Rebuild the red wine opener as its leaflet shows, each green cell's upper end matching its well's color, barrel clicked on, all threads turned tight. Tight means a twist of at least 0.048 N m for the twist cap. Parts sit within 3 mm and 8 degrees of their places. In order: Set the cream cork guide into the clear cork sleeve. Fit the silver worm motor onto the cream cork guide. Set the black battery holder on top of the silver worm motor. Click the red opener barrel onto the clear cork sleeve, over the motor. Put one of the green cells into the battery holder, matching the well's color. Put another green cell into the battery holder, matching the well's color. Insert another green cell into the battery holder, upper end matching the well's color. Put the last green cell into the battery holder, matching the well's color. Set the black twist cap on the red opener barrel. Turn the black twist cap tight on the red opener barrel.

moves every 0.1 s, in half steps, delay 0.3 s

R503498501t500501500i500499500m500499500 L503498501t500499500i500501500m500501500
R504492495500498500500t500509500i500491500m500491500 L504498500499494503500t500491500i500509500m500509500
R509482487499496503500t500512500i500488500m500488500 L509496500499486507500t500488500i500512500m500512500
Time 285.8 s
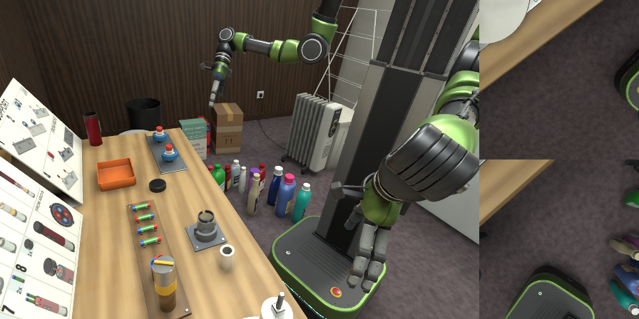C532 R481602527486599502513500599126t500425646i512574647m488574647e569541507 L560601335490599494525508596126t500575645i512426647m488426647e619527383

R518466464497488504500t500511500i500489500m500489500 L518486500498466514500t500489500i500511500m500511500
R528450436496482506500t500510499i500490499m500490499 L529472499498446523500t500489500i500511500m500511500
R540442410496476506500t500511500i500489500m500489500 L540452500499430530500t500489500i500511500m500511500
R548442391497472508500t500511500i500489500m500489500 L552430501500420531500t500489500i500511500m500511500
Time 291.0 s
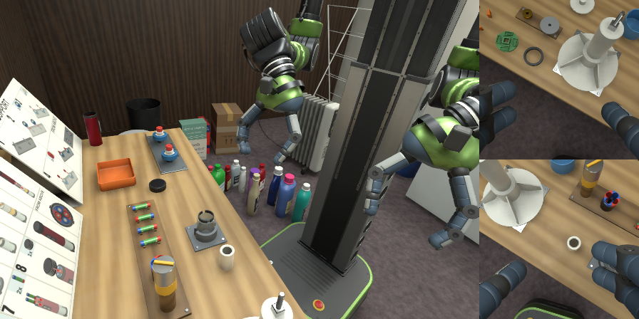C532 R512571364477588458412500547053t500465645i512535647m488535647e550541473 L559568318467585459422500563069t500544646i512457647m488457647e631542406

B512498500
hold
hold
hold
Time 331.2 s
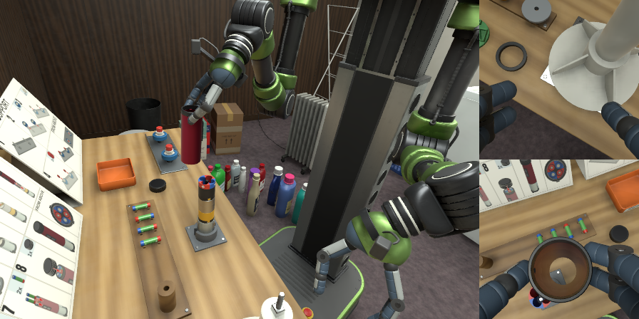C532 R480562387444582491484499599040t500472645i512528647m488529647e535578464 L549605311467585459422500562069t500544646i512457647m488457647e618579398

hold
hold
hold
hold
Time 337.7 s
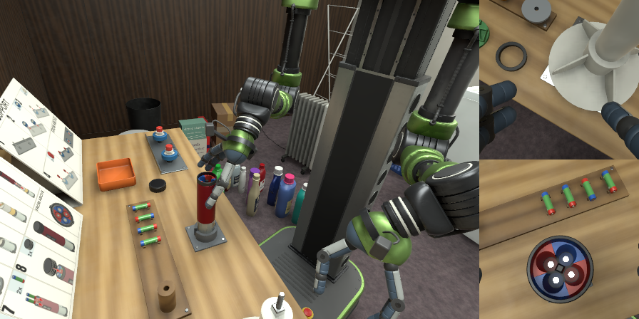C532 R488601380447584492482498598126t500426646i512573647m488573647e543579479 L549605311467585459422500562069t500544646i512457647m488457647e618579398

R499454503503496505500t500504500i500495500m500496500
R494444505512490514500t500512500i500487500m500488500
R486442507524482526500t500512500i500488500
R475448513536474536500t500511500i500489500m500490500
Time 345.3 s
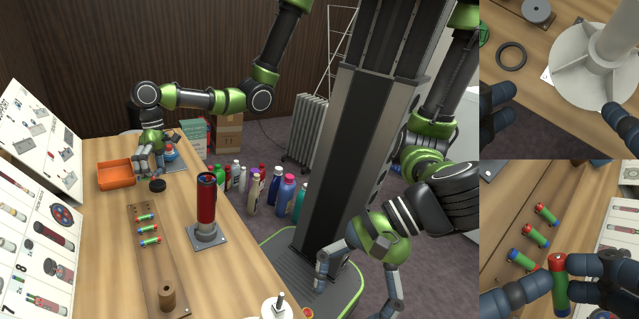C532 R447615398502558419463425445008t500487629i512513629m488512630e518575467 L549605311467585459422500562069t500544646i512457647m488457647e618579398

R581416457450538438500
R590418452451536435500
R599422447453532434500i500494497m500494497
R603432443454526431500
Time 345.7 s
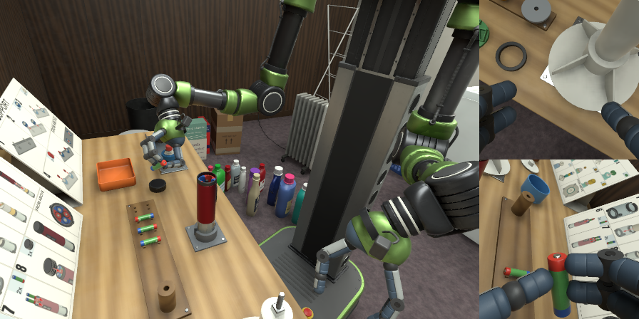C532 R458600392493533406429432482008t500487629i512513629m488512630e527578472 L549605311467585459422500562069t500544646i512457647m488457647e618579398

R603454443458520434500
R596478447460516439500
R572502461470512455500
R545518477481506472500
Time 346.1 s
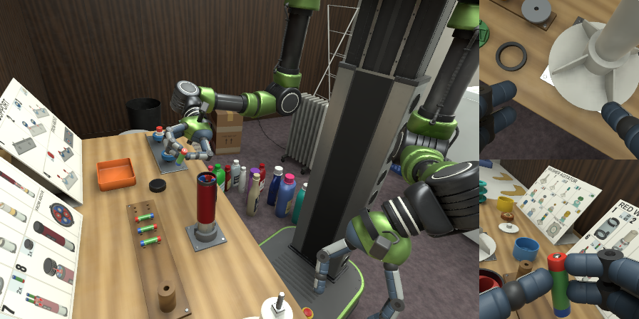C532 R474586382483511402407464512008t500487629i512512629m488512630e542579477 L549605311467585459422500562069t500544646i512457647m488457647e618579398

R520518490491502487500
hold
hold
hold
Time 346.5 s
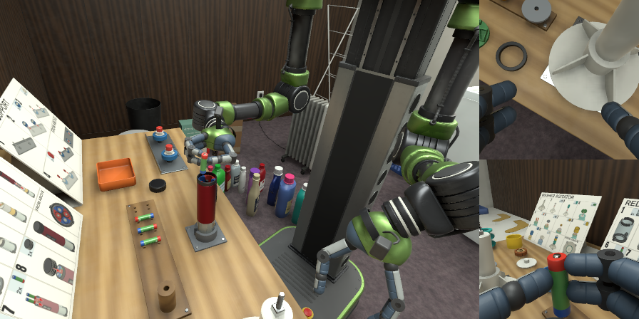C532 R485586376478500402403492522008t500487629i512512629m488512630e551579483 L549605311467585459422500562069t500544646i512457647m488457647e618579398

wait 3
R502500504499500498500
R502504504497500495500
R502506504498500492500
R502510504497500490500
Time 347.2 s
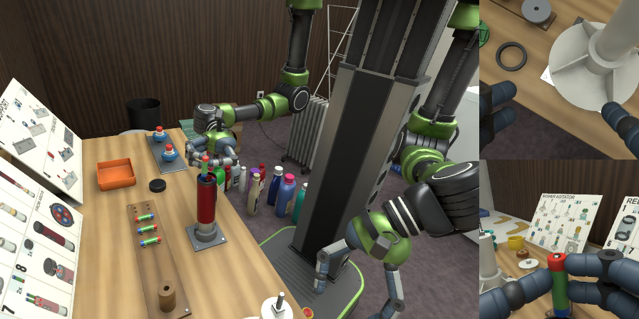C532 R486587375478500402403493522008t500487629i512512629m488512630e551579483 L549605311467585459422500562069t500544646i512457647m488457647e618579398

R502510504
R502512504
R501510502
R501510502i500493496
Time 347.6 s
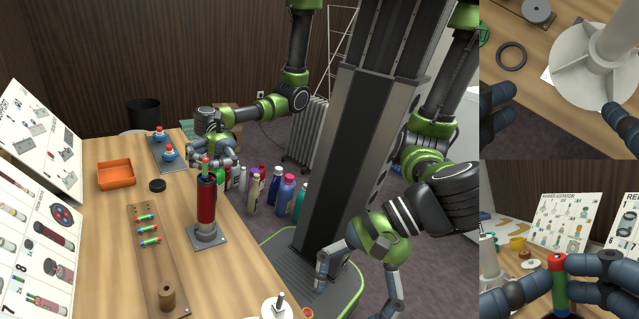C532 R486588376478500402402498522008t500487629i512512629m488512630e551579483 L549605311467585459422500562069t500544646i512457647m488457647e618579398

R501510502
R501510502
R501510502
R501510502
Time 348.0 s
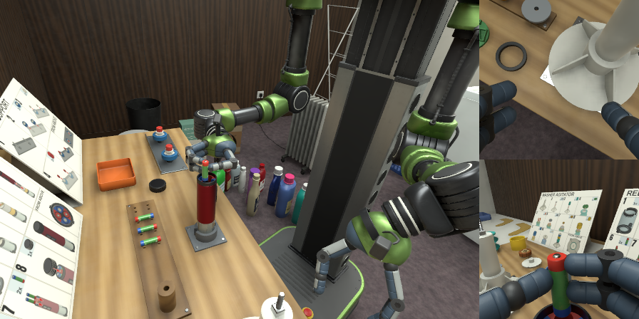C532 R486590376478499402402499522008t500487629i512512629m488512630e551579483 L549605311467585459422500562069t500544646i512457647m488457647e618579398

R501510502
hold
R501504502
Rt500505498i500495497m500496498
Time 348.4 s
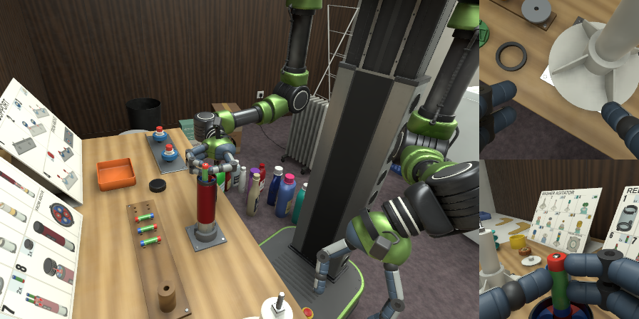C532 R486592376478499402402499522008t500487629i512512629m488512630e551579483 L549605311467585459422500562069t500544646i512457647m488457647e618579398

Rt500502499i500498499m500498499
Rt500499500i500501500m500501500
Rt500498500i500502500m500502500
Rt500497500i500504500m500504500
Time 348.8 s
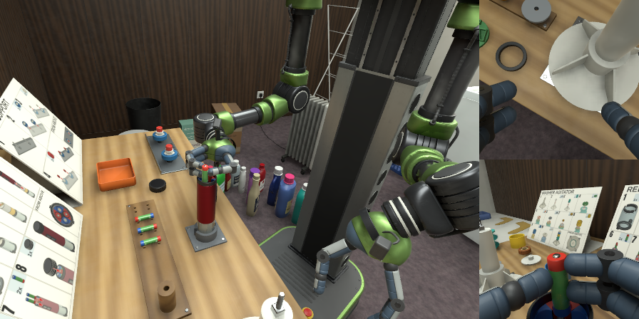C532 R486593376478499402402499522008t500487630i512512629m488512630e550579483 L549605311467585459422500562069t500544646i512457647m488457647e618579398

Rt500496500i500505500m500504500
Rt500496499i500503500m500504500
Ri500502501
Ri500501501
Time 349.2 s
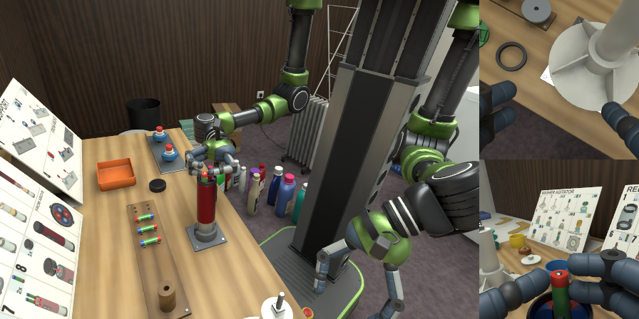C532 R486593376478499402402499522014t500484630i512515629m488515630e550579483 L549605311467585459422500562069t500544646i512457647m488457647e618579398

Rt500499500
Ri500501501m500501501
hold
hold
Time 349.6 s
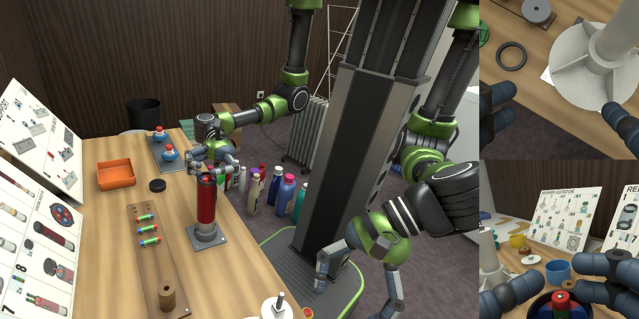C532 R486593376478499402402499522020t500481629i512518630m488518630e550579483 L549605311467585459422500562069t500544646i512457647m488457647e618579398

R498490501501502497500
R493480504506504495500t500498500i500502500m500502500
R475474508516510487500
R456474516527516477500i500502500
R434490520538522469500
R418510524546526463500
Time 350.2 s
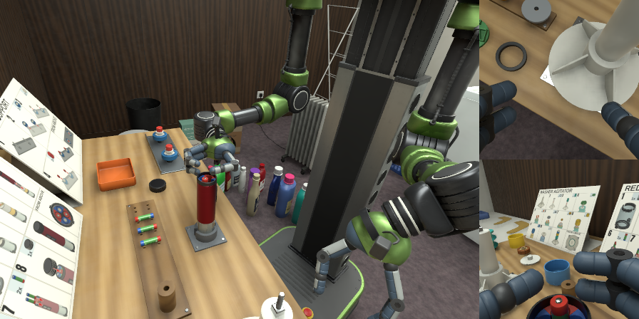C532 R485591376477502403403500523022t500480629i512519631m488519631e551579483 L549605311467585459422500562069t500544646i512457647m488457647e618579398

R412532525551528459500
R412546525552530458500
R417556522552530458500
R421562522552530458500
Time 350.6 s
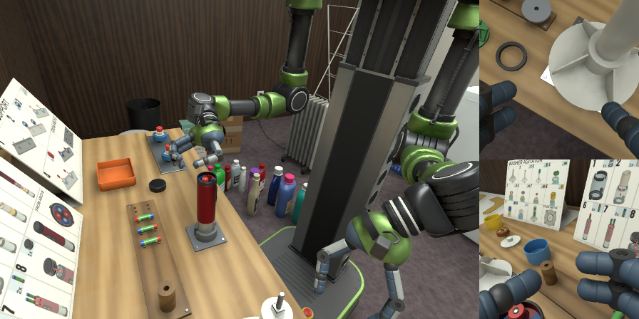C532 R473591379468528410408511536025t500479629i512520631m488520631e549579482 L549605311467585459422500562069t500544646i512457647m488457647e618579398

R425570520554530457500
R430574517554530457500
R436580515555530458500
R441584512553530459500
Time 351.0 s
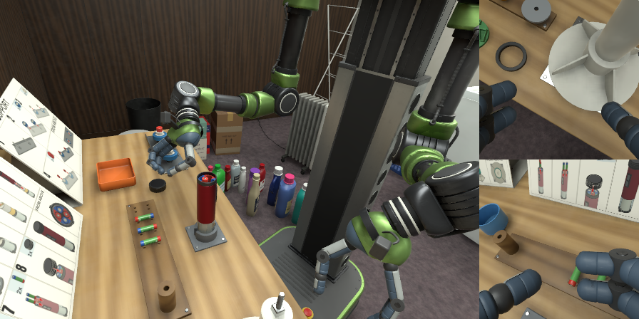C532 R458602383465562430419519556025t500479629i512520631m488520631e540579476 L549605311467585459422500562069t500544646i512457647m488457647e618579398

R449590510553530459500
R457594508552530458500
R467594506551528459500
R475590504546526463500
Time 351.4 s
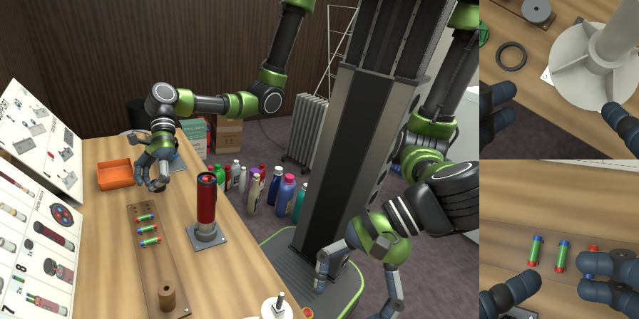C532 R447617386475588460436516575025t500479629i512520631m488520631e526577468 L549605311467585459422500562069t500544646i512457647m488457647e618579398

R485570501537520472500
R494550501526514480500
R500524500515508490500
hold
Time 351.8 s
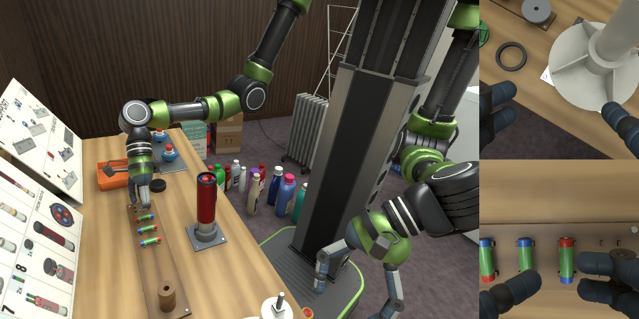C532 R442632388492599487450507586025t500479629i512520631m488520631e510571457 L549605311467585459422500562069t500544646i512457647m488457647e618579398

hold
hold
hold
R501508502
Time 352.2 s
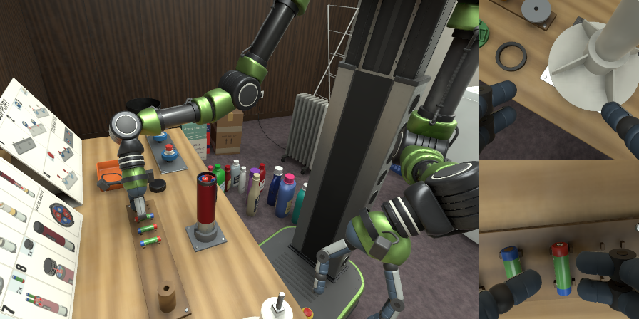C532 R441639388500600500456500590025t500479629i512520631m488520631e504567452 L549605311467585459422500562069t500544646i512457647m488457647e618579398

R499518503t500502499i500498499m500498499
R499530503t500502500i500498500m500498500
R499536503498498501500t500503499i500498499m500498499
R499532503t500505497i500496498m500496498
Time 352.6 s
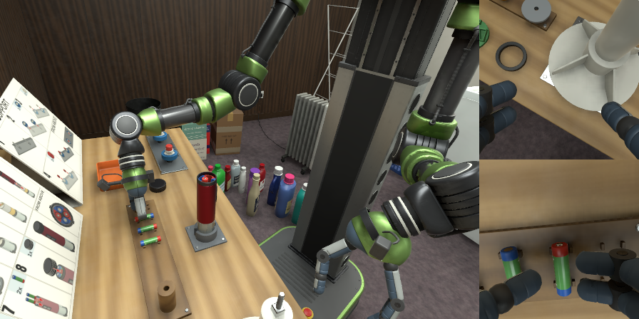C532 R441639388500600500456500590025t500479629i512520631m488520631e504567452 L549605311467585459422500562069t500544646i512457647m488457647e618579398

R499524503t500501500i500499500m500499500
Rt500502500i500498500m500498500
R503504501t500502502i500501501m500497501
Ri500501501m500496501
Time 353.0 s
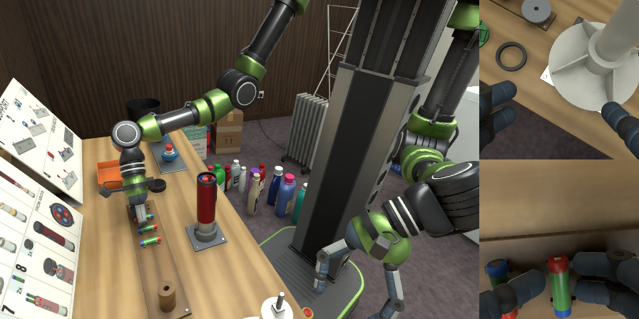C532 R441645388500600499456501590017t500483627i512517629m488517629e503566451 L549605311467585459422500562069t500544646i512457647m488457647e618579398

Rt500503502m500496501
Rt500503501m500498500
Rt500504501m500501500
Rt500501500i500498500m500498499
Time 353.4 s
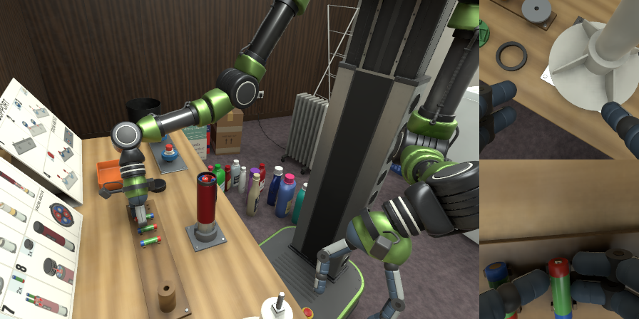C532 R441645388500600499456501590015t500485628i512518630m488515630e502566451 L549605311467585459422500562069t500544646i512457647m488457647e618579398

Rt500503498i500496498m500495498
Rt500505496i500493497m500492496
hold
Rt500505497
R504500503t500505498m500495498
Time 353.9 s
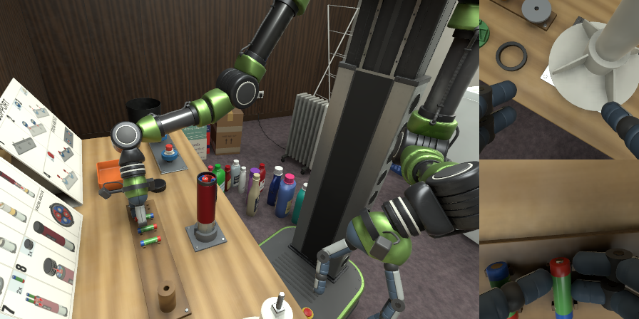C532 R441645388500600499455501590012t500487628i512518630m488514631e502566451 L549605311467585459422500562069t500544646i512457647m488457647e618579398

R504498503
R503496501
R503492501
R503486501
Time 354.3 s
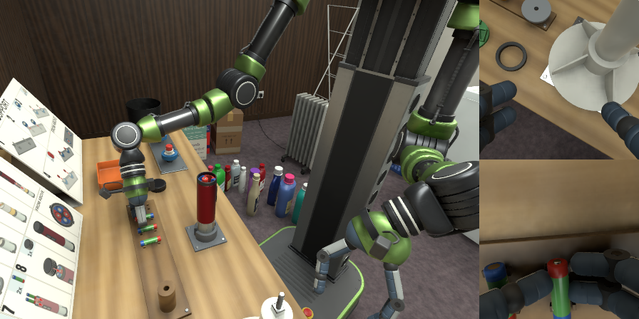C532 R441646388500600499455501589010t500488627i512517630m488512629e502566451 L549605311467585459422500562069t500544646i512457647m488457647e618579398

R503478501499500503500
R503468501494498505500
R506448504485492514500
R511426504475486522500
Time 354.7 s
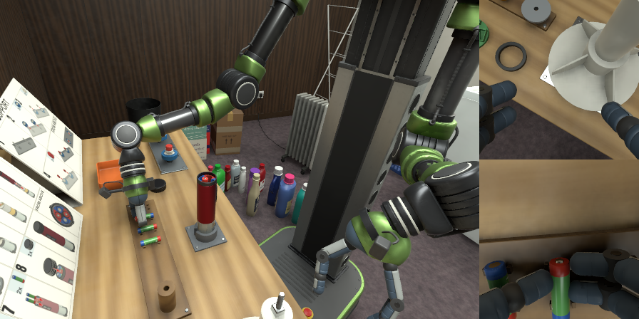C532 R441645388500600499455501590010t500487628i512516630m488513630e503566451 L549605311467585459422500562069t500544646i512457647m488457647e618579398

R520408503466480531500
R526398503461476538500
R537396502456474541500
R543398501454474541500
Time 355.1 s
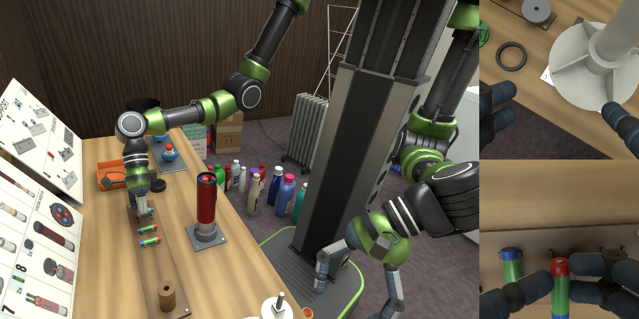C532 R441637388493599492452504588009t500488628i512515629m488513630e508570455 L549605311467585459422500562069t500544646i512457647m488457647e618579398

R549402500454474541500
R555406497454474541500t500506497i500496499m500494498
R560410494454474541500
R566414493454474541500
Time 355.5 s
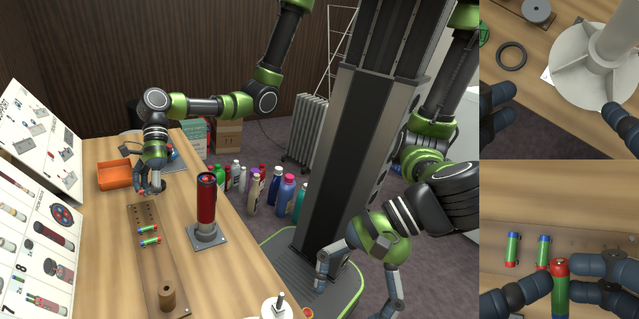C532 R446620388475591466438512578009t500488628i512515629m488513630e523577466 L549605311467585459422500562069t500544646i512457647m488457647e618579398

R571418493454474541500
R574422491454474541500
R579428491454474541500
R584434489452474542500
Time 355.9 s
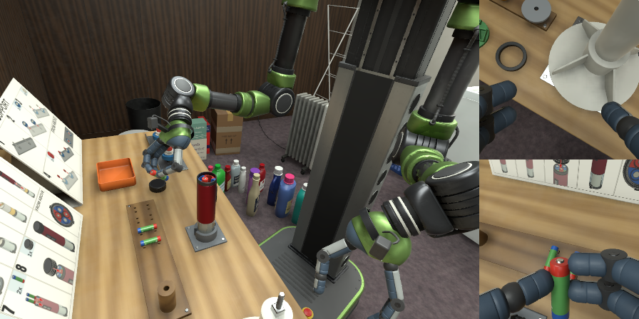C532 R456604386462570439424514564009t500488628i512515630m488513630e537579475 L549605311467585459422500562069t500544646i512457647m488457647e618579398

R588444489452476542500
R590454488454476541500m500493497
R584476489459476539500
R573496490464478534500
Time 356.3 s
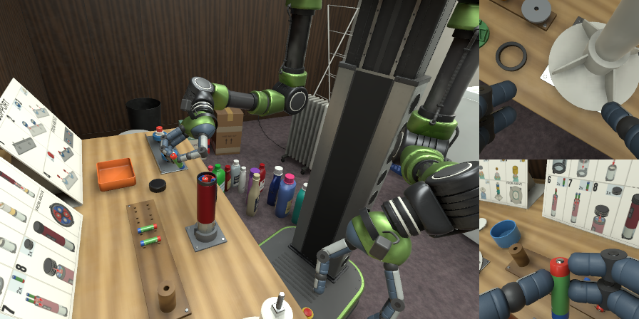C532 R469590384459540418413508548009t500488628i512515630m488513630e550579482 L549605311467585459422500562069t500544646i512457647m488457647e618579398

R551512494472484525500
R529518496483490515500
R513514500
R504506500496498502500
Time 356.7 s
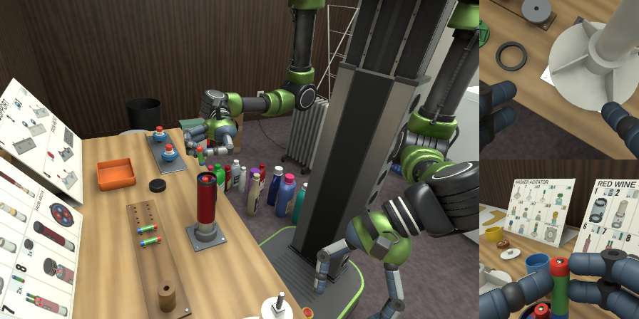C532 R483584382466509407406497534009t500488628i512515630m488512630e558578488 L549605311467585459422500562069t500544646i512457647m488457647e618579398

hold
R501498502
hold
hold
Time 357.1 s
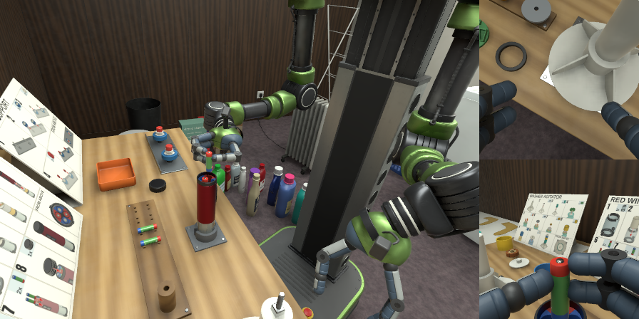C532 R487587381469500405405494531009t500488628i512515630m488512630e558578488 L549605311467585459422500562069t500544646i512457647m488457647e618579398

R503502501501500502500
R503504501502500504500
R503508501503500505500
R503510501
R503512501
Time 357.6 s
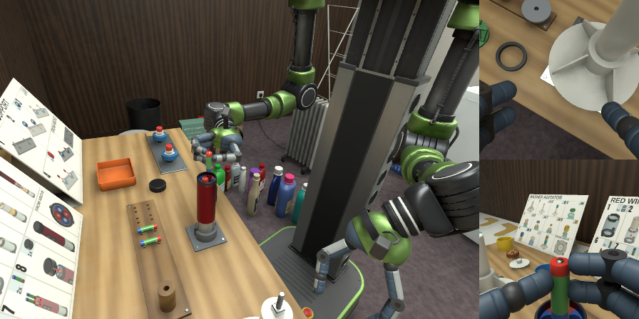C532 R487587381469500405405493531009t500488628i512515630m488512630e558578488 L549605311467585459422500562069t500544646i512457647m488457647e618579398

R501512502
R500512500
R500512500
R501510502
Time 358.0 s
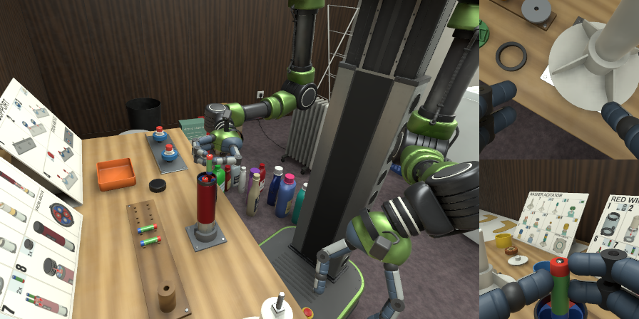C532 R487589381469500405405491531009t500488628i512515630m488512630e558578488 L549605311467585459422500562069t500544646i512457647m488457647e618579398

R501510502
R501510502
R503512501
R503510501
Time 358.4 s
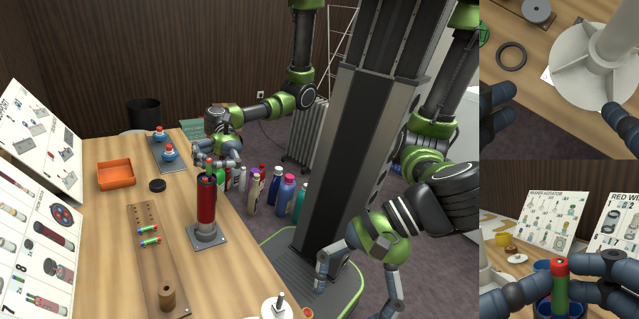C532 R487591381469500405405491531009t500488628i512515630m488512630e558578488 L549605311467585459422500562069t500544646i512457647m488457647e618579398

R501508502
R501504502
Rt500504498i500497499m500495497
Rt500501499i500499499m500498499
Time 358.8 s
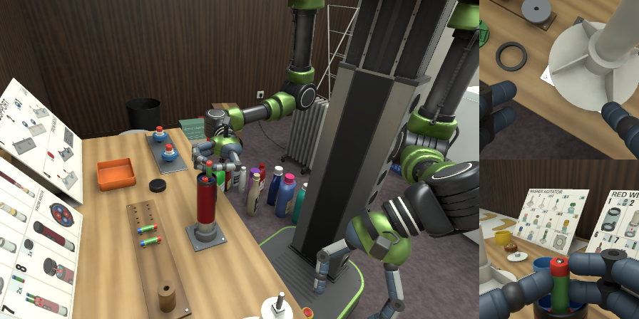C532 R487593381469500405405491531009t500488628i512515630m488512630e558578488 L549605311467585459422500562069t500544646i512457647m488457647e618579398

Rt500499500i500501500m500501500
Rt500498500i500502500m500502500
Rt500497500i500504500m500503500
Rm500503500
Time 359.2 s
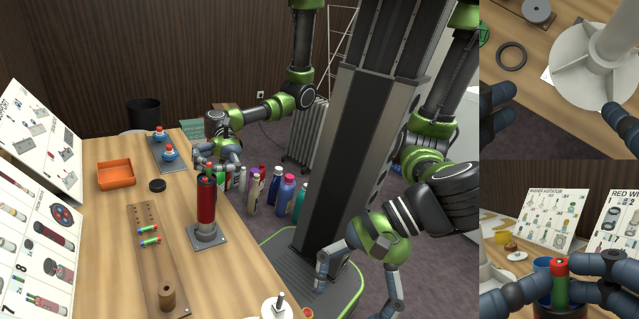C532 R487593381469500405405491531010t500487628i512515630m488513630e557578488 L549605311467585459422500562069t500544646i512457647m488457647e618579398

Rt500497500i500502500m500504500
Rt500497501i500500501
hold
Rt500498501
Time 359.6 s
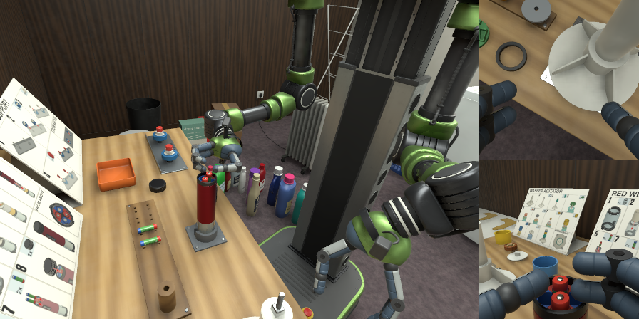C532 R487593381469500405405491531015t500484628i512518630m488515631e557578488 L549605311467585459422500562069t500544646i512457647m488457647e618579398

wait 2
R496488502502502499500t500497500i500502500m500502500
R489476501508504494500
R466472499520512481500
R443478498533520468500
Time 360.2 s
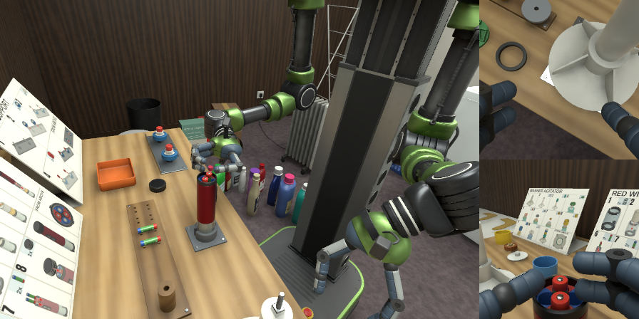C532 R487593381469500405405491531020t500481629i512518631m488518631e557578488 L549605311467585459422500562069t500544646i512457647m488457647e618579398

R419502496544528458500
R410526494550532452500
R408546495552532451500
R411558493552532449500
